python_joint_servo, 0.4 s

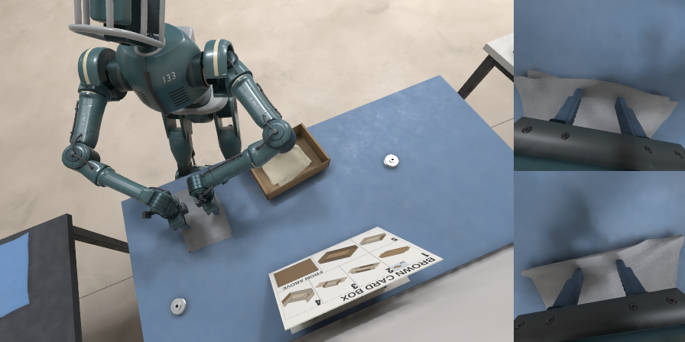R joints 82 4 -99 72 -95 78 131, 482 33 802, 0 0 -100, -89 -46 0, 54. L joints 86 38 -106 106 82 -73 6, 425 145 802, 0 -1 -100, 89 45 0, 54. Torso joints 347. Base. Camera 724 438 1776, -41 -12 -90, -5 99 -11
right.servo_j([1.425, 0.072, -1.732, 1.250, -1.659, 1.367, 2.294])
right.gripper.move(0.054)
left.servo_j([1.504, 0.672, -1.851, 1.850, 1.427, -1.270, 0.107])
left.gripper.move(0.054)
torso.move(0.347)
base.move(0.000, 0.000, 0.000)

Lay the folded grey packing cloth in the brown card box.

right.servo_j([1.405, 0.064, -1.743, 1.227, -1.671, 1.349, 2.293])
left.servo_j([1.472, 0.667, -1.847, 1.833, 1.403, -1.259, 0.102])
torso.move(0.348)
